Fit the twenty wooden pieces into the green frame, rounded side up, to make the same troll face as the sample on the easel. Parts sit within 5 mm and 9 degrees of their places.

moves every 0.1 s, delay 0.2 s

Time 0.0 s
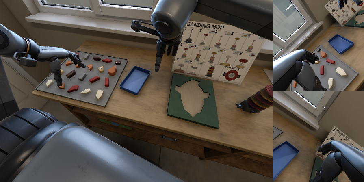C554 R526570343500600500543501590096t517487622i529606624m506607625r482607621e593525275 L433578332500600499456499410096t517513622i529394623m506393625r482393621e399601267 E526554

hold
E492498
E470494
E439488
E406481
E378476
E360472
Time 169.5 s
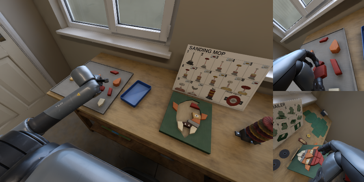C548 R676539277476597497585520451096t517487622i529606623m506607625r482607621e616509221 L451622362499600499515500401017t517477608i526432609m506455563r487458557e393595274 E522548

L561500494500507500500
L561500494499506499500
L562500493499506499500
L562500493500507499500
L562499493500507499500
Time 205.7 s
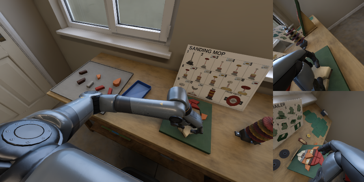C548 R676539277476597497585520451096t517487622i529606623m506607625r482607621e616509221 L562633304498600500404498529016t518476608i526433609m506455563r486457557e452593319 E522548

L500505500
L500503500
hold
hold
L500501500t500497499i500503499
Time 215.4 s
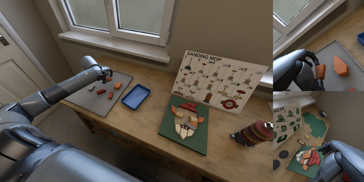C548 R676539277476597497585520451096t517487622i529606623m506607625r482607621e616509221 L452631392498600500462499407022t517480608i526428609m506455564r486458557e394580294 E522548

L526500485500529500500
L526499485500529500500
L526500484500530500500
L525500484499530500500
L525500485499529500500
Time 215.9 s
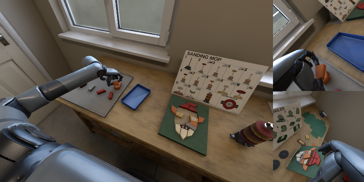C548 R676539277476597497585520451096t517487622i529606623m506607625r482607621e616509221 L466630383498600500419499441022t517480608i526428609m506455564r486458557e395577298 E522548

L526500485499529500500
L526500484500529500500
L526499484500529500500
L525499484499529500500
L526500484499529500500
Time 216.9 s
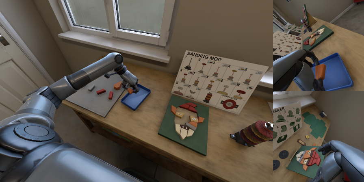C548 R676539277476597497585520451096t517487622i529606623m506607625r482607621e616509220 L494630366499600501412498547022t517480608i526428609m506455564r486458557e417582316 E522548

L526500484500529501500
L526500483500529500500
L526500483500529500500
L526499484500529501500
L526499484500529501500e535489513
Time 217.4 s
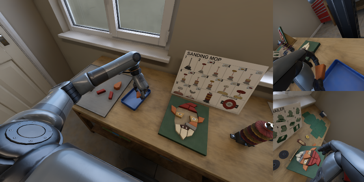C548 R676539277476597497585520451096t517487622i529606623m506607625r482607621e616509220 L507630357499600501450499586022t517480608i526428609m506455564r486458557e434583323 E522548

L526500483500529501500e533483513
L526500483500529500500e532478512
L527500482500529500500e534474511
L527500483500529500500e537472509
L526500483500529501500e539472505
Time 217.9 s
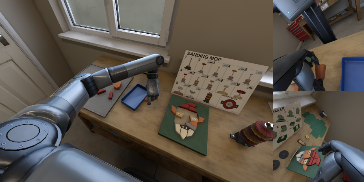C548 R676539277476597497585520451096t517487622i529606623m506607625r482607621e616509220 L521630348499600501503499600022t517480608i526428609m506455564r486458557e453573330 E522548

L526499483500529501500e541473501
L526499482500529500500e540478497
L525500482500529500500e539483493
L525500483500529500500e540482490
L525500483500529500500t502496499i500505498e538486487
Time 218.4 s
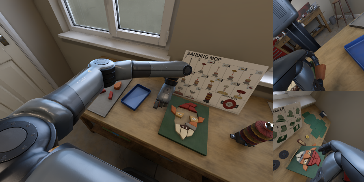C548 R676539277476597497585520451096t517487622i529606623m506607625r482607621e616509221 L535630339498600501555500583022t517480608i526428609m506455564r486458557e475560329 E522548

L526500483500529500500e537488484
L526502483500529500500e533493482
L525503483500529500500e531497481
L524505483500528500500
L523508484501526500500
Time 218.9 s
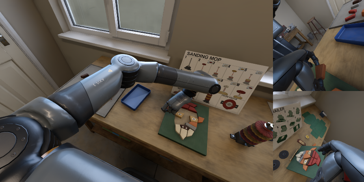C548 R676540277476597497585520451096t517487622i529606623m506607625r482607621e616509220 L549631330498600500591501542023t518481608i526428609m506455564r486458557e495555320 E522548

L519513487501522500500
L513517491500515499500
L507515496500508499500
L502510499
L500505500
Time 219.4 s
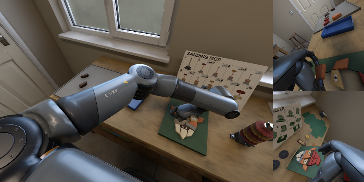C548 R676540277476597497585520451096t517487622i529606623m506607625r482607621e616509221 L559637323498600500600502504023t518481608i526428609m506455564r486458557e504560312 E522548

hold
hold
hold
L500502500
L500503500
L500505500
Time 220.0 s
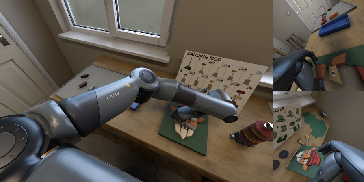C548 R676540277476597497585520451096t517487622i529606623m506607625r482607621e616509220 L560639323499600501600501502023t518481608i526428609m506455564r486458557e504560311 E522548

L500505500
L500505500
L500505500500501500500
L501506500
L501506500
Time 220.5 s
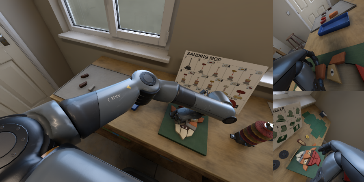C548 R676540277476597497585520451096t517487622i529606623m506607625r482607621e616509220 L560642323499600501600501502023t518481608i526428609m506455564r486458557e505562310 E522548

L500505500
L500505501
L499505502
L499504502
hold
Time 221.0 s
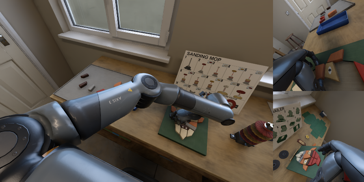C548 R676540277476597497585520451096t517487622i529606623m506607625r482607621e616509220 L560645323499600501600501502023t518481608i526428609m506455564r486458557e506564309 E522548

hold
hold
L500501500t500498499i500503499
L500502500500499500500t500499500i500501500
Lt500501500i500499500
L499501500t500502500i500498501
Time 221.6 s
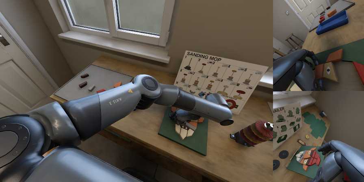C548 R676540277476597497585520451096t517487622i529606623m506607625r482607621e616509221 L560645324498600501600502502023t518481608i526428608m506455564r486458557e506565308 E522548

L499498500t500503500i500497501
L499494500t500503500i500496501
L499484500t500504501i500495501m500501503r500501503
L498475500500498500500m500500506r500501505
L491471503500493500500t500501500m500500506r500501505
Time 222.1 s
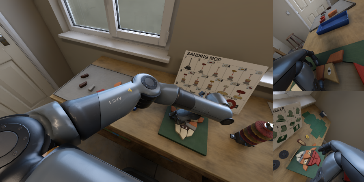C548 R676540277475597497585520451096t517487622i529606623m506607625r482607621e616509220 L560642324498600501600502503029t517485608i527424609m506455564r487458557e505563310 E522548

L484474506499487500500m500500506r500501506e482480520
L477482510499480500500m500500505r500501505e479481521
L473489513499475500500m500501504e475486521
L471495515499473500500m500500503
L470498515499473500500r500500501
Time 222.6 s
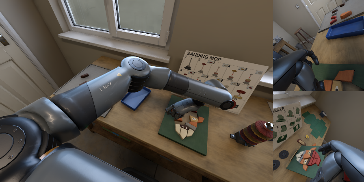C548 R676539277475597497585520451096t517487622i529606623m506607625r482607621e616509221 L551631328499600501595501531031t517486608i527422610m506456573r487460566e494553321 E522548

L470500515499473501500m500500501
L471500516500472501500e466498515
L471500516500472500500e466497514
L472500517499473500500e464496511
L472500517499473500500e464497509
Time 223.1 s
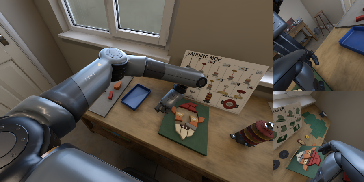C548 R676539277475597497585520451096t517487622i529606623m506607625r482607621e616509221 L535630336499600501567500574031t517486608i527422610m506456575r487460567e476552330 E522548

L471500517499473500500e462496507
L471500517500474500500e460499505
L471500517500474500500e460501503
L471501517499473500500
L471499518499473500500
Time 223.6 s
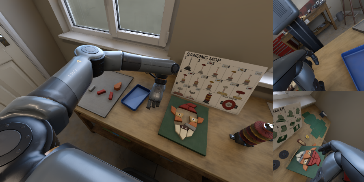C548 R676540277475597497585520451096t517487622i529606623m506607625r482607621e616509220 L519632345499600500523500597031t517486608i527422610m506456575r487460567e455552334 E522548

L471499518500473500500
L470500517500473500500
L469500516500474500500e464494493
L469500517500474500500e466492492
L469499517500473500500e467492490
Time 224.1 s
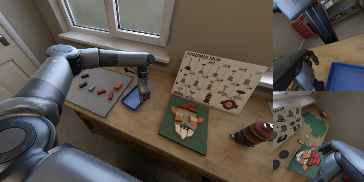C548 R676540277475597497585520451096t517487622i529606623m506607625r482607621e616509220 L503631354499600499472500596031t517486608i527422610m506456575r487460567e435550332 E522548

L469500516500473500500e468493488
L468500514500474500500e469494487
L467500514500473500500e470492485
L468500514500473499500e472491484
L467500513500473499500
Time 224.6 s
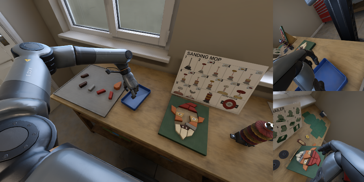C548 R676539277475597497585520451096t517487622i529606623m506607625r482607621e616509221 L486631363498600499429499570031t517486608i527422610m506456575r487460567e418545325 E522548

L467500511500474500500
L467500510500474500500
L467501509500473500500
L467502508500473500500
L468505507500474500500
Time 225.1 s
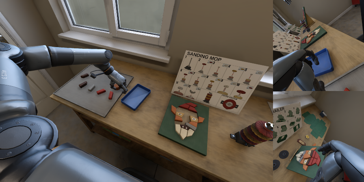C548 R676539277475597497585520451096t517487622i529606623m506607625r482607621e616509221 L468631369499600499403499526031t517486608i527422610m506456575r487460567e404541315 E522548

L472509506500477500500
L479516503500483500500
L486520502500489500500
L493516502500494500500e501501501
L498509501
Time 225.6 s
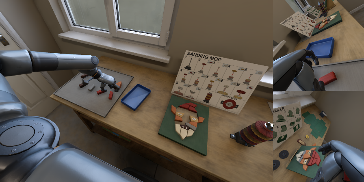C548 R676539277476597497585520451096t517487622i529606623m506607625r482607621e616509221 L455638371499600498401499489031t517486608i527422610m506456575r487460567e398540308 E522548

hold
L500501499
hold
hold
L501505500t500497499i500503499
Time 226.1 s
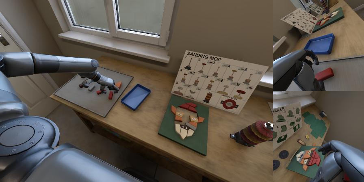C548 R676539277476597497585520451096t517487622i529606623m506607625r482607621e616509221 L454640372499600498401499487031t517486608i527422610m506456575r487460567e398540309 E522548

L501511500t500495499i500505499
L500512500
L499510500t500495500i500505500
L500506500i500505500
Li500505500
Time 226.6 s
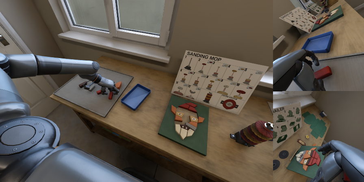C548 R676539277476597497585520451096t517487622i529606623m506607625r482607621e616509220 L454645371499600498401499487023t518481607i526427609m506456575r487460567e399542310 E522548

Lt500498500i500505500
Lt500498500i500505500
Lt500497500i500505500
Lt500497500i500505500
Lt500496500i500505500
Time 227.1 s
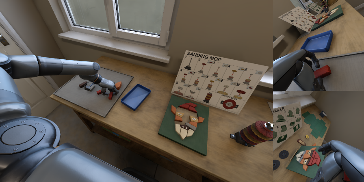C548 R676539277476597497585520451096t517487622i529606623m506607625r482607621e616509221 L454645372499600498401499487015t518477608i526435609m506456575r487460567e399542310 E522548

Lt500496500i500505500
Lt500496500i500505500
Lt500496500i500505500
Lt500500499i500501499
Lt500498498i500503498m500500497r500500498
Lr500500497
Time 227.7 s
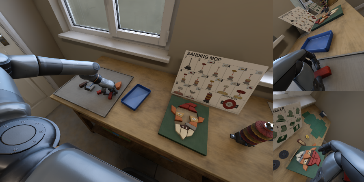C548 R676539277476597497585520451096t517487622i529606623m506607625r482607621e616509221 L454645372499600498401499487008t518473608i525440610m506456575r487460567e399542310 E522548

Lt500496499i499504499m500500497
Lt500496499i499505498m500500497r500500497
Lt500495498m500500497r500500497
Li500506497m500500497
L500498500m500500497r500500497
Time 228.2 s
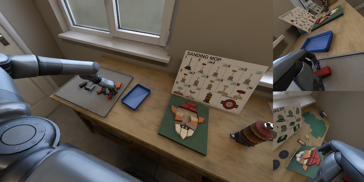C548 R676539277476597497585520451096t517487622i529606623m506607625r482607621e616509221 L454645372499600498401499487008t517472608i525440609m506456571r487460563e399542310 E522548

L500494500
L502483501m500500497r500500497
L506473501501499500500
L519468502501497500500m500500497r500499498
L534469503500495500500
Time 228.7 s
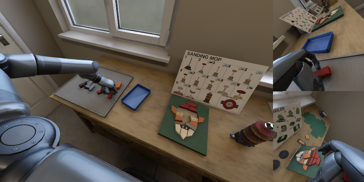C548 R676539277476597496585520451096t517487622i529606623m506607625r482607621e616509220 L455640372499600499401499487007t517472608i525440609m506456566r487460559e398539308 E522548

L549477502500494500500e510493510
L558486499500494500500m500499499r500499499e516494516
L560493494500495500500
L558496489500496500500
L554497485501496500500
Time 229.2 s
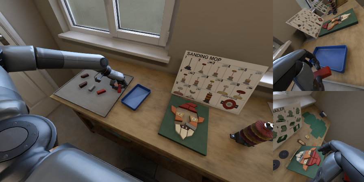C548 R676540277476597497585520451096t517487622i529606623m506607625r482607621e616509220 L478628372498600499403498477008t517472608i525440609m506455564r487458557e404536314 E522548

L549498483501496499500
L545499482500496499500
L542500482500495499500e518503513
L541500481500493499500e516509512
L542500480500492500500e518516513
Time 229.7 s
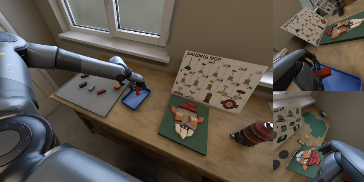C548 R676539277476597497585520451096t517487622i529606623m506607625r482607621e616509221 L505627364498600500405498470008t517472608i525440609m506455564r487458557e414536322 E522548

L545500478500489500500
L548500478501486499500
L550501479501481499500
L551502480500478499500
L549502482500475499500e548525512
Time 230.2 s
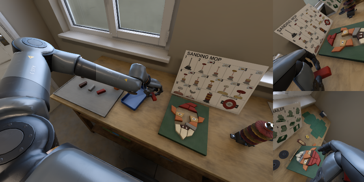C548 R676539277476597497585520451096t517487622i529606623m506607625r482607621e616509221 L530627353498600500413498451008t517472608i525440609m506455564r487458557e428548330 E522548

L545502486500473500500e555519509
L542504490500473500500e555519504
L539506492501473500500e556519499
L536509494501472500500e555517494
L533513496500474500500
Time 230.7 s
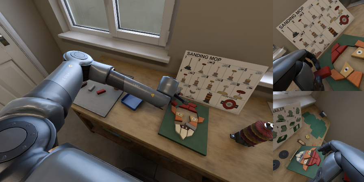C548 R676540277476597497585520451096t517487622i529606623m506607625r482607621e616509220 L555629345498600500445499416008t517472608i525440609m506455564r487458557e456560333 E522548

L527517497500479500500
L518519497501485500500t502496498r500499500
L509515499501492500500
L502509500500497500500
L500504501500499500500
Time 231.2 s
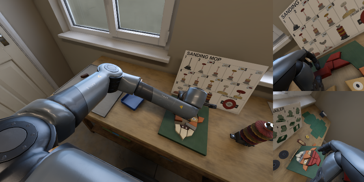C548 R676540277476597497585520451096t517487622i529606623m506607625r482607621e615509221 L570636343498600501481500402008t517471608i525440609m506455564r486457557e476568327 E522548

hold
L500500500
hold
hold
L499502500500501500500
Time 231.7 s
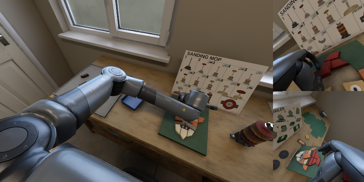C548 R676539277476597497585520451096t517487622i529606623m506607625r482607621e616509221 L570638343498600501482500402008t517472608i525440609m506455564r486457557e477569327 E522548

L500504499501502500500
L500505499
L500505500
L500505501
L501505501
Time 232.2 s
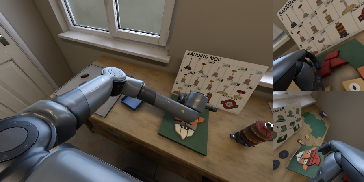C548 R676539277476597497585520451096t517487622i529606623m506607625r482607621e616509221 L570640343498600502480501402008t517472608i525440609m506455564r486457557e477570326 E522548

L501505501
L500505501
L499505501500499500500
L499504501
hold
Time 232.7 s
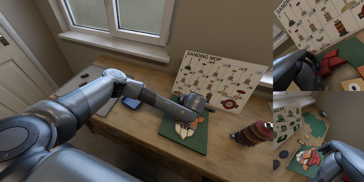C548 R676539277476597497585520451096t517487622i529606623m506607625r482607621e616509221 L570643343498600502480501402008t517472608i525440609m506455564r486457557e478571326 E522548

hold
L500501500t501497499
Lt501499500i500502499
Lt500501500i500499500
Li500498500
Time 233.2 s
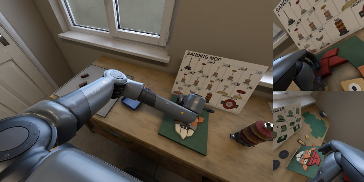C548 R676539277476597497585520451096t517487622i529606623m506607625r482607621e616509221 L570644344498600502481501402008t517472608i525440609m506455564r486457557e478572325 E522548

L500498500t500502499i500497500
L499494500t500503500i500496501e500494502
L497485500500499500500t500505500i501493500m500501502r500501502e498491504
L493478501500497500500t500509501i501490500m500500506r500501505e493489506
L482475506499492500500t500505500m500500506r500501505e486489508
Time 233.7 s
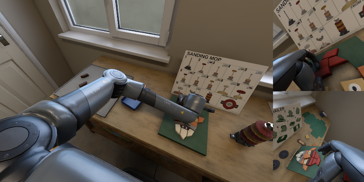C548 R676540277476597497585520451096t517487622i529606623m506607625r482607621e616509220 L570642343498600502481501402012t517475608i525437609m506455564r486457557e477570326 E522548

L470477511499487500500m500500506r500501505e479491509
L458486515500482500500m500500505r500501505e472497508
L450494517500479500500m500501505r500501504e469500507
L447497518499477500500r500501503e468502505
L446500518499476501500e468502503
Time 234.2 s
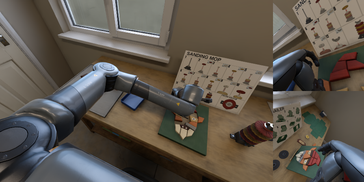C548 R676540277475597497585520451096t517487622i529606623m506607625r482607621e616509221 L555632349499600501504501400022t517480608i526428609m506456572r487459564e465567331 E522548

L446500518500476501500e469500502
L445501517500477501500
L444501517500478500500
L443501517499479500500
L442500517499480501500e463495495
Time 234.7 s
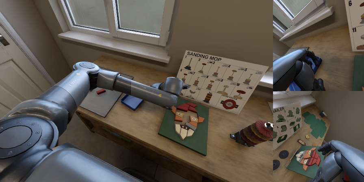C548 R676539277475597497585520451096t517487622i529606623m506607625r482607621e616509221 L526631358499600501545501411022t517480608i526428609m506456575r487460566e446567331 E522548

L441500517500481501500e464492494
L441500516500483501500e463492491
L441500515499486501500e461491488
L440500515500489501500e462488486
L440500514500491500500e463486484
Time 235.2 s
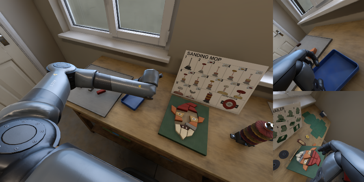C548 R676540277475597497585520451096t517487622i529606623m506607625r482607621e616509220 L494631367499600500573500432022t517480608i526428609m506456575r487460566e425564327 E522548

L440500513500495500500e463483481
L440500512e462480477
L440500512500503501500e465478475
L440502510500506501500e467478471
L443505509500510500500e472478471
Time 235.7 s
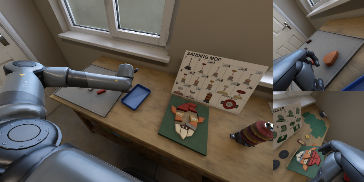C548 R676539277475597497585520451096t517487622i529606623m506607625r482607621e616509221 L462631374499600499580500439022t517480608i526428609m506456575r487460566e404554316 E522548

L449510508500513500500e476478473
L462516506500511500500e486488482
L477519503500507500500
L489516502501504500500
L497509501
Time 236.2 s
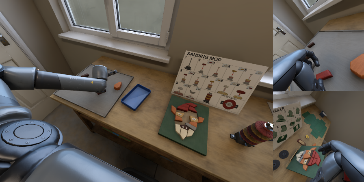C548 R676539277476597497585520451096t517487622i529606623m506607625r482607621e616509221 L436636379499600498567500426022t517480608i526428609m506456575r487460566e394546305 E522548

hold
hold
L500500500
hold
L500501500t500497500i500503500
L500505500t500495500i500505500
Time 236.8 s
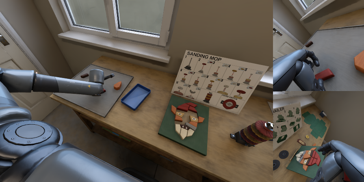C548 R676539277476597497585520451096t517487622i529606623m506607625r482607621e616509221 L434640379499600499565500424022t517480608i526428609m506456575r487460566e394547305 E522548

L500510500i500505500
L500511500i500505500
L500510500t500498500i500505500
L499506500t500498500i500505500
L500502500t500498500i500505500
